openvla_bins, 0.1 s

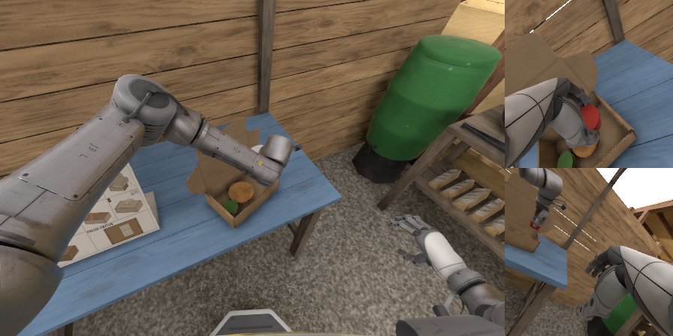R 420 203 600, -11 11 99, -16 -98 9, 67, tips 12 9 134, 25 92 136, 6 93 136, -11 93 131. L 38 1 806, 7 62 78, 55 63 -55, 46, tips 13 -19 134, 25 -80 135, 6 -82 136, -11 -75 131. Base. Camera 761, 0 -64 -76

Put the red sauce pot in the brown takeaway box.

128 128 128 128 128 128 167 128 128 128 128 128 128 128 128 128 128 128 128 128 128 129 128 128 128 76 128 128 128 128 128 128 128 128 128 128 128 128 128 128 128
